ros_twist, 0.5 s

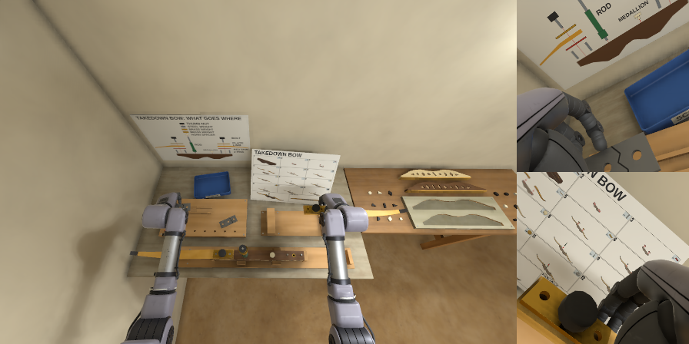R 516 -279 205, 0 -1 -100, 100 0 0, 33, tips 15 23 124, 23 70 125, 5 70 125, -12 43 56, -28 40 51. L 533 352 179, 0 1 -100, -95 -30 -1, 18, tips 15 -23 108, 23 -68 109, 5 -44 64, -12 -42 57, -28 -39 52. Base. Head 0 58. Camera 229 0 968, 53 0 -85, 0 -100 0

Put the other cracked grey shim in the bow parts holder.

right_twist: {linear: {x: 0.000, y: 0.000, z: 0.000}, angular: {x: 0.00, y: 0.00, z: 0.00}}
right_gripper: {position: 0.018}
right_thumb: {thumb_x: 0.000, thumb_y: 0.000, thumb_z: 0.000}
right_index: {index_x: 0.000, index_y: 0.000, index_z: 0.000}
right_middle: {middle_x: 0.000, middle_y: 0.000, middle_z: 0.000}
right_ring: {ring_x: 0.000, ring_y: 0.000, ring_z: 0.000}
right_little: {little_x: 0.000, little_y: 0.000, little_z: 0.000}
left_twist: {linear: {x: -0.014, y: -0.014, z: -0.056}, angular: {x: 0.00, y: 0.00, z: 0.11}}
left_gripper: {position: 0.003}
left_thumb: {thumb_x: 0.000, thumb_y: 0.000, thumb_z: 0.000}
left_index: {index_x: 0.000, index_y: 0.000, index_z: 0.000}
left_middle: {middle_x: 0.000, middle_y: 0.000, middle_z: 0.000}
left_ring: {ring_x: 0.000, ring_y: 0.000, ring_z: 0.000}
left_little: {little_x: 0.000, little_y: 0.000, little_z: 0.000}
cmd_vel: {linear: {x: 0.001, y: 0.001}, angular: {z: 0.001}}
head: {pan: 0.00, tilt: 0.00}
